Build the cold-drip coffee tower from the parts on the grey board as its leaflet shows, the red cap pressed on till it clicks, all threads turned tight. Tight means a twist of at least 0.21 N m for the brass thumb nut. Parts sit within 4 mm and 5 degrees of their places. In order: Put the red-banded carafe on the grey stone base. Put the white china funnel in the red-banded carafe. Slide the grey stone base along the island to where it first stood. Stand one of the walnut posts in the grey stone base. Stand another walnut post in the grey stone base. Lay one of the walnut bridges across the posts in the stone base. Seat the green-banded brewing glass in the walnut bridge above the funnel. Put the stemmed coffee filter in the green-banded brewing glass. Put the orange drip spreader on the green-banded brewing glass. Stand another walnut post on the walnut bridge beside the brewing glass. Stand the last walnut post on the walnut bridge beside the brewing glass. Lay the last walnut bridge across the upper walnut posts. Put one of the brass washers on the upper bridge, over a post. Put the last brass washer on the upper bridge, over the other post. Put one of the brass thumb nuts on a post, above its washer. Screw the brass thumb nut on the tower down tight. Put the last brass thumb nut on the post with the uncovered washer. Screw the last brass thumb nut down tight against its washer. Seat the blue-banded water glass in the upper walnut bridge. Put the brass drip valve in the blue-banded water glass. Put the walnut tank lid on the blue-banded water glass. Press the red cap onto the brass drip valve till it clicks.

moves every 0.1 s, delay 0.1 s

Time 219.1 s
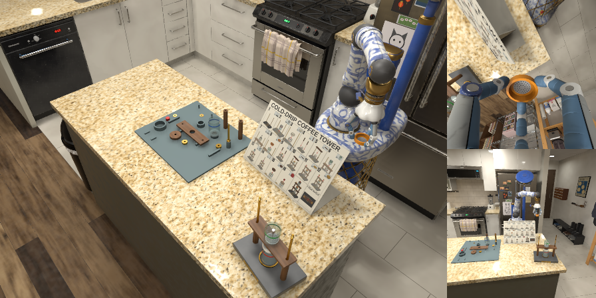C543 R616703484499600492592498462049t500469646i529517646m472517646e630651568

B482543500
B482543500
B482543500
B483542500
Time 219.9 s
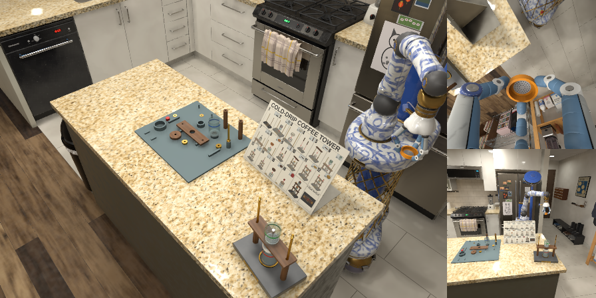C543 R650703467499600492592498462049t500469646i529517646m472517646e664651551

B486532500
B488529500
B489526500
B491522500
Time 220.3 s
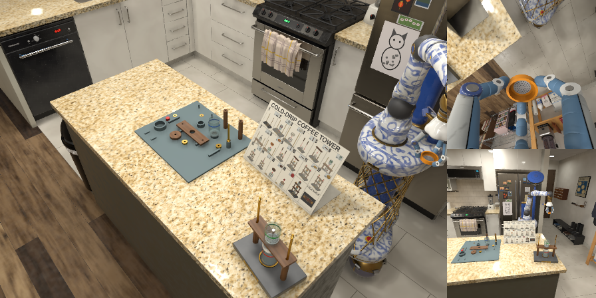C543 R663703461499600492592498462049t500469646i529517646m472517646e677651545

B492519500
B494515500
B495511500
B497507500
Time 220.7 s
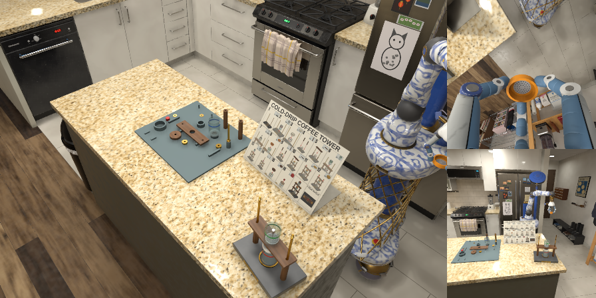C543 R671703456499600492592498462049t500469646i529517646m472517646e685651541

hold
B500502498
B501505493
B501509487
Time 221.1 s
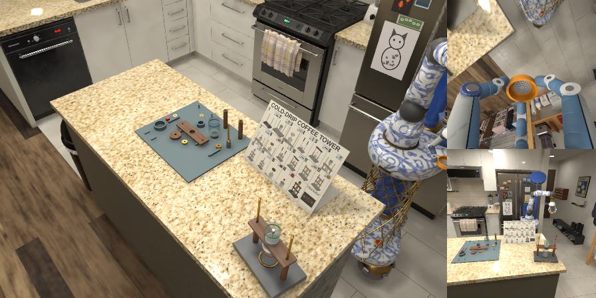C543 R673703456499600492592498462049t500469646i529517646m472517646e687651540

B501513482
B501517477
B502521471
B502525466
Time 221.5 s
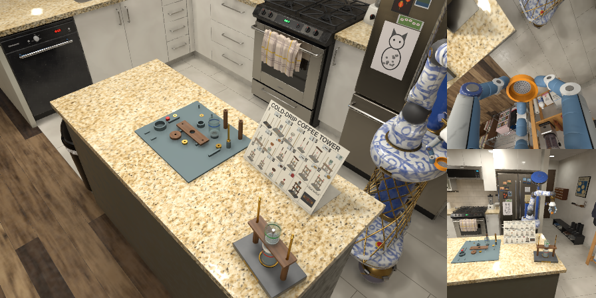C543 R670703454499600492591498458049t500469646i529517646m472517646e688651537

B503528462
B503531457
B503535452
B504539448
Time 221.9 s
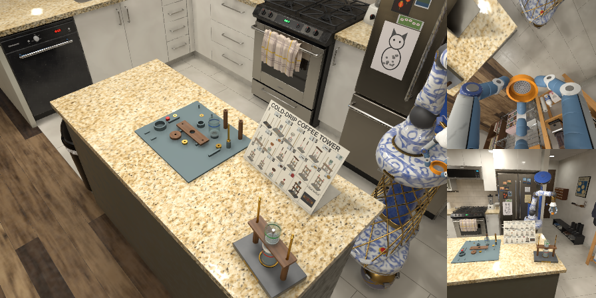C543 R664703449498600493585498447049t500469646i529517646m472517646e691651530

B505541445
B505543441
B505546437
B505549434
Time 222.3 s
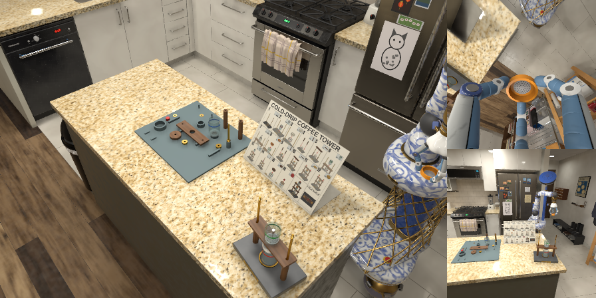C543 R654703444497600493576498435049t500469646i529517646m472517646e694651519

B506550432
B507552429
B507554427
B507555425
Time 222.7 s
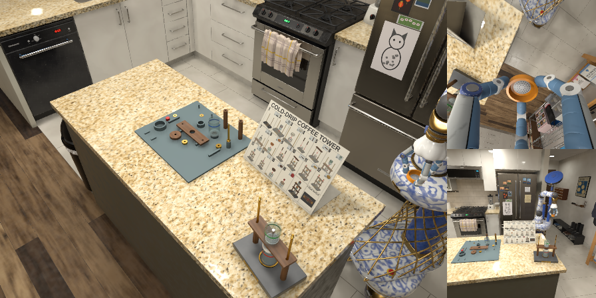C543 R641703440496600494561498421049t500469646i529517646m472517646e695651506

B507556424
B507556423
B507556423
B507556423
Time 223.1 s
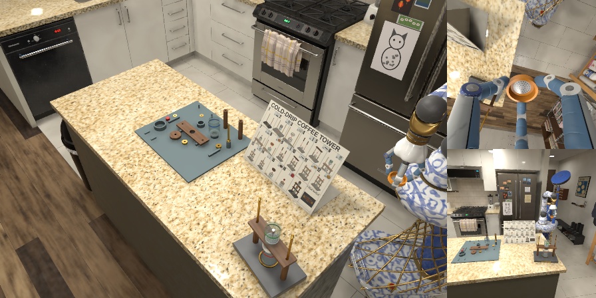C543 R626703439494600495542498409049t500469646i529517646m472517646e693651491

B507557423
B507556424
B507555425
B507554427
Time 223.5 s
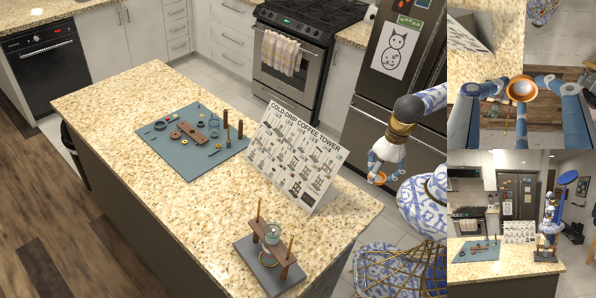C543 R610703441493600496521498402049t500469646i529517646m472517646e688651477

B507553428
B506551430
B506549434
B505547436
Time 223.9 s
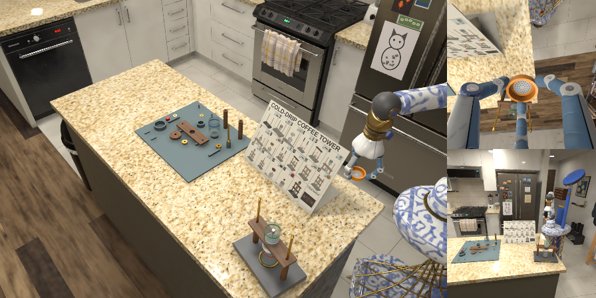C543 R597703446493600498500498400049t500469646i529517646m472517646e680651465

B505545439
B505542442
B504539447
B503536451
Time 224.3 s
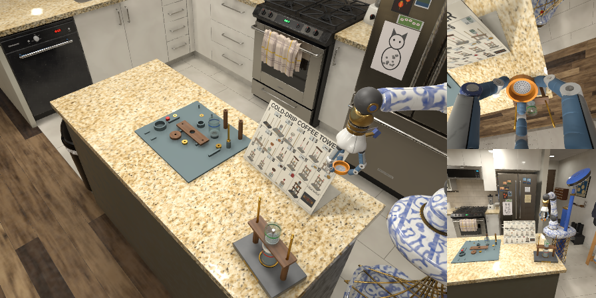C543 R586703452492600499482498402049t500469646i529517646m472517646e671651456

B503533455
B503530459
B503527464
B502523469
